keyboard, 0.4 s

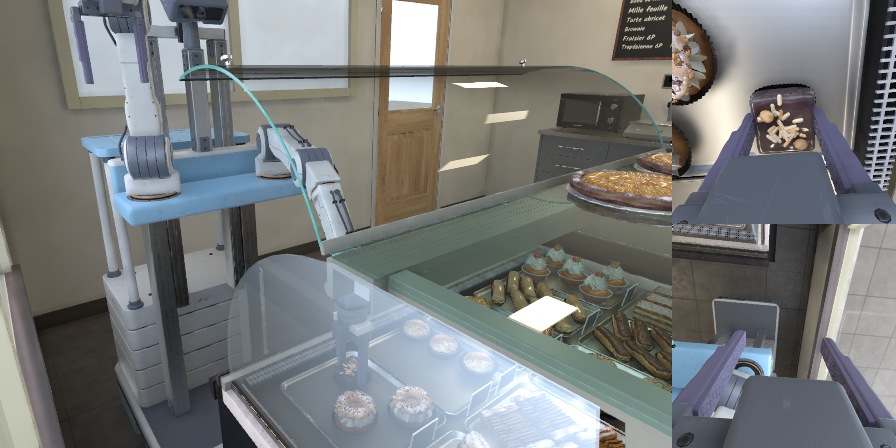R -390 15 844, 0 100 0, -79 0 -61, 80. L 34 628 821, 0 100 1, -61 -1 79, 57. Camera 651, 0 33 94, 100 0 0

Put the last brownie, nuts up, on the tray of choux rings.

L> r3 z21
